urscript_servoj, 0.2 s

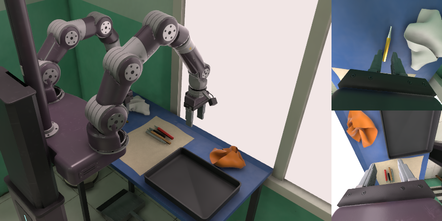R joints 7 26 21 98 0 35 -98, 450 -237 216, -1 0 -100, -100 -1 1, 60. L joints 1 46 35 87 1 13 -98, 432 195 41, 0 -1 -100, 100 -9 0, 27. Torso joints 794. Base. Camera -444 -913 1041, 60 56 -58, 69 -72 1
servoj([0.1231, 0.4544, 0.3677, 1.7134, 0.0007, 0.6113, -1.7024]) # right
rq_move(92) # right
servoj([0.0192, 0.7952, 0.6042, 1.5163, 0.0243, 0.2238, -1.7078]) # left
rq_move(181) # left
set_torso([0.794])
set_base([0.000, 0.000, 0.0000])

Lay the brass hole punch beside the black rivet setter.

servoj([0.1230, 0.4554, 0.3672, 1.7123, 0.0006, 0.6122, -1.7022]) # right
servoj([0.0209, 0.8001, 0.6039, 1.5122, 0.0198, 0.2229, -1.7048]) # left
set_base([0.000, 0.000, -0.0001])
